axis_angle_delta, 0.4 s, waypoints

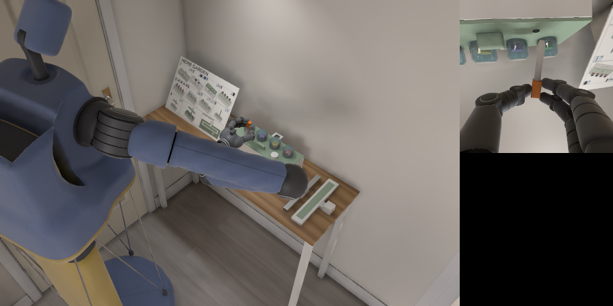R 711 -367 206, 98 -12 -15, 14 98 16, 13, tips 0 -19 176, 15 18 178, -15 16 178. Base. Camera -535 -935 1441, 61 33 -72, 47 -88 0

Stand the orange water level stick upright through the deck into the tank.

position: 0.5 0.5 0.0; rotation: -0.69 -0.43 -0.58 5.6; gripper: 0.0; thumb: 0.0 0.8 -0.3; index: 0.0 -0.6 -0.2; middle: 0.0 -0.7 -0.3
base: 0.0 0.0 0.0
